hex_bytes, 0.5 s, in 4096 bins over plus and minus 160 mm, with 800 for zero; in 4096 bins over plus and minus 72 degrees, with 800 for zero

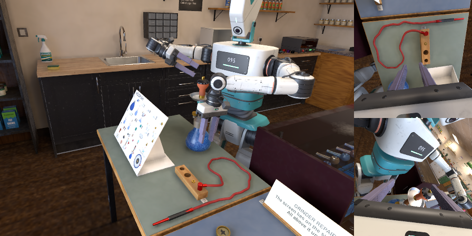R 102 285 1238, 87 44 -23, 4 -53 -85, 128. L 144 502 886, -10 100 1, -87 -8 -50, 42. Base. Camera 687, 1 42 91, 100 -3 0

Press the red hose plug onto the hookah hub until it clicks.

3D976B90658C8CDB4000090D8E58B57D67BD2E6AC5800800800
